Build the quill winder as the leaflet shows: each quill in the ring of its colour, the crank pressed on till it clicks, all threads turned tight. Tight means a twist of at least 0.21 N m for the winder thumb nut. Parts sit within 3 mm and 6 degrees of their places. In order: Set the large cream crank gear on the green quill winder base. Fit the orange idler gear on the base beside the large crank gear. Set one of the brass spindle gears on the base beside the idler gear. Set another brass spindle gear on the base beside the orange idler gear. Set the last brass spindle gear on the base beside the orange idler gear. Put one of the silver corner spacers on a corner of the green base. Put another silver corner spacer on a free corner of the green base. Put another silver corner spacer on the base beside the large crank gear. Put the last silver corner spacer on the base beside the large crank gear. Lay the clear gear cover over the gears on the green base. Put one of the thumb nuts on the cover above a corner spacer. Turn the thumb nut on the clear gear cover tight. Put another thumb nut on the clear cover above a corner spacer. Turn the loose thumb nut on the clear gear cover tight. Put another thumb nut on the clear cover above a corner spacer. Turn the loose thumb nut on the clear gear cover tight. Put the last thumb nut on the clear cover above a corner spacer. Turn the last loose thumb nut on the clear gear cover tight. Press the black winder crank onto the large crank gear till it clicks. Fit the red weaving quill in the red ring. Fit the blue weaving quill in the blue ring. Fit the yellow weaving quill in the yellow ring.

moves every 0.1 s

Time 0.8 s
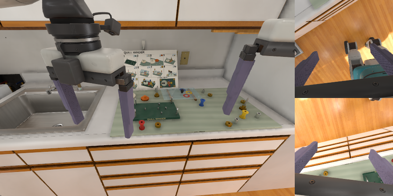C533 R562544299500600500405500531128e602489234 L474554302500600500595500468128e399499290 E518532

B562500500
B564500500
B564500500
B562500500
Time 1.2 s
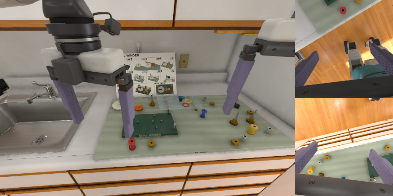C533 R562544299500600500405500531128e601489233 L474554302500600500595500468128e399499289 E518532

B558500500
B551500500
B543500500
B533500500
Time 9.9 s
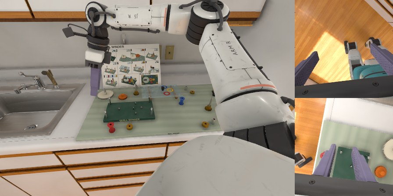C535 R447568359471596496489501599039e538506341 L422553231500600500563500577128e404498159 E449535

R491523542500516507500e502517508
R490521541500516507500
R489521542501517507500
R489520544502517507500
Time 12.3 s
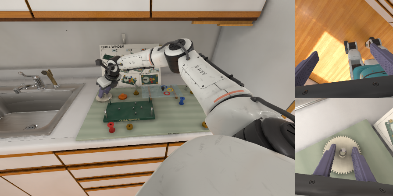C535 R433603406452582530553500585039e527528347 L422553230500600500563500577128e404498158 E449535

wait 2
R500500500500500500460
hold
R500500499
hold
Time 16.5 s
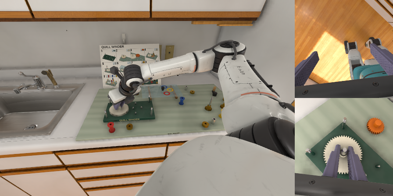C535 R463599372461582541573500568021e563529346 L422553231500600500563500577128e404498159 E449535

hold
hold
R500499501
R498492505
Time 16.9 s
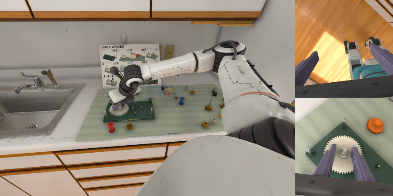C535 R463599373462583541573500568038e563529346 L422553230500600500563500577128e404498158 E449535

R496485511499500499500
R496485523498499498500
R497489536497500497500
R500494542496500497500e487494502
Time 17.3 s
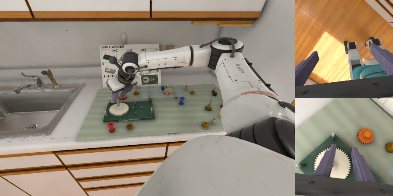C535 R462593385464585538573500568038e560527346 L422553230500600500563500577128e404498158 E449535

R504498542496500497500e487494502
R504501543497501496500
R502505541497501496500
R499507533498500497500
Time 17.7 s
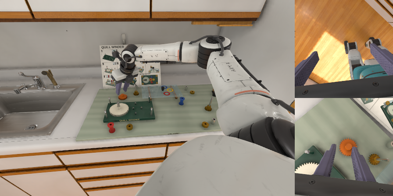C535 R463594401469589533574500568038e552526348 L422553230500600500563500577128e404498158 E449535

R497508524499499498500
R497505513
R499502504500500500500
hold
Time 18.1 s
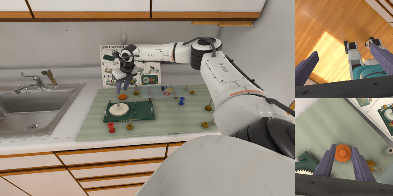C535 R462596407470590531573500568038e547527348 L422553230500600500563500577128e404498158 E449535

hold
R501509500
R500518500
R500519499
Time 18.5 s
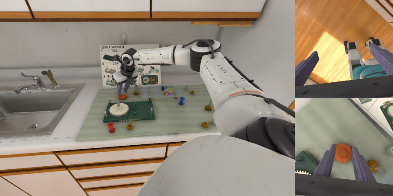C535 R462601407470590532573500568038e547528349 L422553230500600500563500577128e404498158 E449535

R500513500
R501507500
hold
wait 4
R499499500
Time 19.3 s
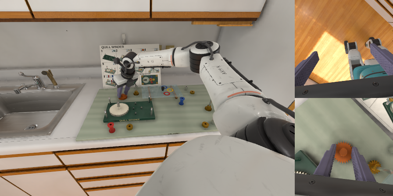C535 R462604407470590532573500568038e547530349 L422553230500600500563500577128e404498158 E449535

hold
hold
hold
R500500501500500500462
hold
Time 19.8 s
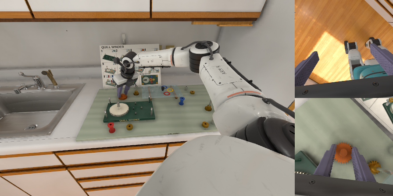C535 R462604407470590532573500568038e546530349 L422553230500600500563500577128e404498158 E449535

hold
hold
hold
hold
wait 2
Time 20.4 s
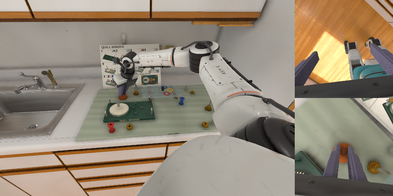C535 R462604407470590532573500568018e546530349 L422553230500600500563500577128e404498158 E449535

R502494498
R504482494500498500500
R509473485500493500500
R516470472501488501500
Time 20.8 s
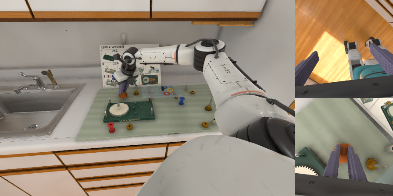C535 R463598405469590531571500570018e551528348 L422553230500600500563500577128e404498158 E449535

R522474464501484501500
R525482460499481500500
R525493458499481499500
R524502456499481499500
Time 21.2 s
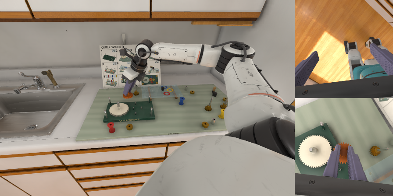C535 R474589387461589523549499587018e570531344 L422553230500600500563500577128e404499158 E449535

R521508460498483499500
R516511469498486499500
R509511480499491499500
R504508491
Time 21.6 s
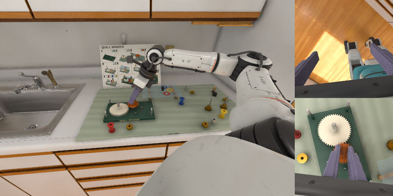C535 R481592374458590513530500595018e580536340 L422553230500600500563500577128e404499158 E449535

R501504498
hold
hold
hold
R499502500
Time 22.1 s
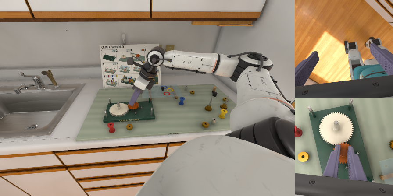C535 R481594373458590513530500595018e580537339 L422553230500600500563500577128e404498158 E449535

R499505500
R500508500
R500510500
R500511500
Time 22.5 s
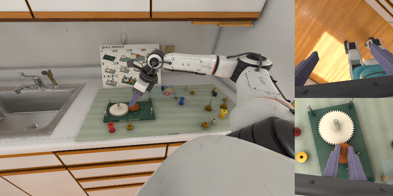C535 R481596373458590513530500595018e580537340 L422553230500600500563500577128e404498158 E449535

R500510500
R500506500
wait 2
R500502500500500500520
hold
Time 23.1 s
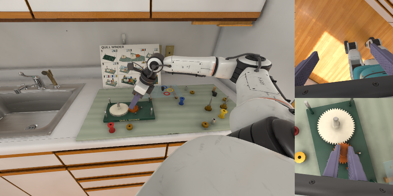C535 R481599373458590513530500595018e580537340 L422553231500600500563500577128e404499159 E449535

hold
hold
hold
hold
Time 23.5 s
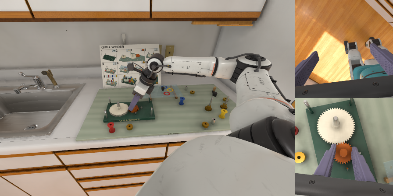C535 R481600373458590513530500595038e580537340 L422553230500600500563500577128e404498158 E449535

R500498500
R500488502500501500500
R500478506500502499500
R500471517499507498500e492488503
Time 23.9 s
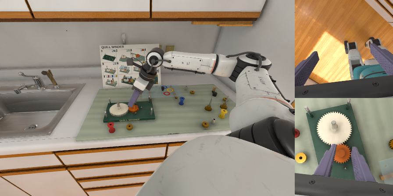C535 R481593375459590514532500595038e580537340 L422553231500600500563500577128e404498158 E449535

R500470530499511498500e485484506
R500473539499513497500e479482508
R501480543498515496500
R501486546498515496500
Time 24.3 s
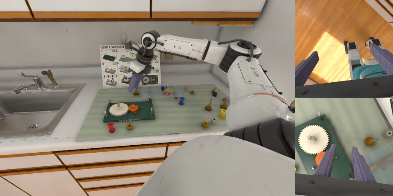C535 R482582393467593519552501586038e571529343 L422553231500600500563500577128e404498158 E449535

R501491548498515496500
R500497548498515496500
R500502546498515496500
R500508536499512497500
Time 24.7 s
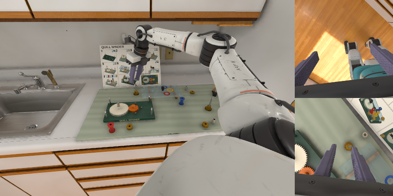C535 R482581412477595521569501572038e554524347 L422553230500600500563500577128e404498158 E449535

R499511525500509498500
R500508514500505499500
hold
hold
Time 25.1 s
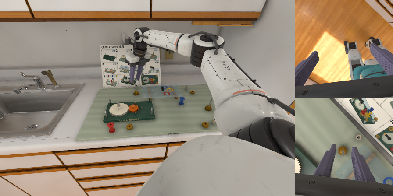C535 R482584417479596521573501568038e547525348 L422553230500600500563500577128e404498158 E449535

hold
R501517499
R501534499
R501540500e503512502
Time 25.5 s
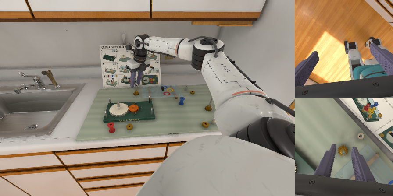C535 R482594417480595521573500568038e548527348 L422553230500600500563500577128e404498158 E449535

R500537500e500510502
R500527499e500506501
R500516500e499504501
R500506500e501503500
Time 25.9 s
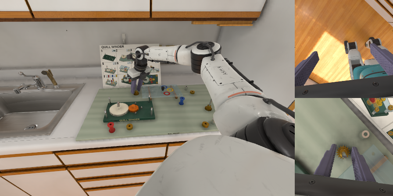C535 R482604417480595522573500568038e548530349 L422553230500600500563500577128e404498158 E449535

hold
hold
hold
R500500500500500499462
hold
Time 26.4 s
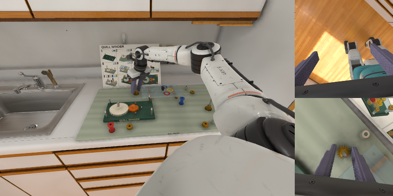C535 R482604417480596522573500568036e548530349 L422553230500600500563500577128e404498158 E449535

R500500500500500500500
hold
hold
hold
R500494498500501500500
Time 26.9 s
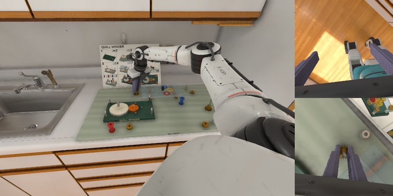C535 R482604417480596522573500568018e548530349 L422553230500600500563500577128e404498158 E449535

R501484495500503500500
R501475487500508500500
R502471477500513500500
R502473471500516500500
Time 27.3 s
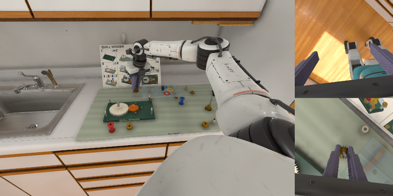C535 R482596413482595524579500561018e553526348 L422553230500600500563500577128e404498158 E449535

R502479469499517500500
R502486469499517500500
R503492470499517500500
R503499469500518500500
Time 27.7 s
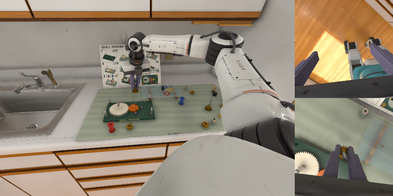C535 R483588399488595528592500539018e559523346 L422553230500600500563500577128e404498158 E449535

R502505469500518500500
R502510473499515500500
R502514479499512500500
R501513487499507500500
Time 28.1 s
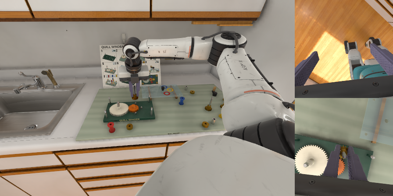C535 R484590387495595530599500516018e560523346 L422553231500600500563500577128e404498159 E449535

R500508494499503500500
hold
hold
R500500500
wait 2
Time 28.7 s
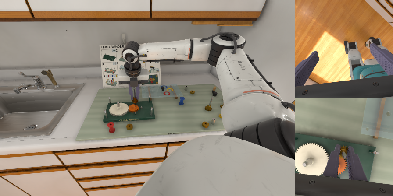C535 R484594384496596529599500511018e560524346 L422553230500600500563500577128e404498158 E449535

R500502500
R500505500
R501508500
R501509500
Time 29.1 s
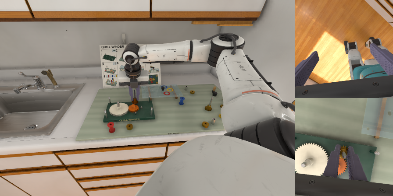C535 R485596384496596529599501511018e560524346 L422553230500600500563500577128e404498158 E449535

R500510500
R500510500
R500506500
hold
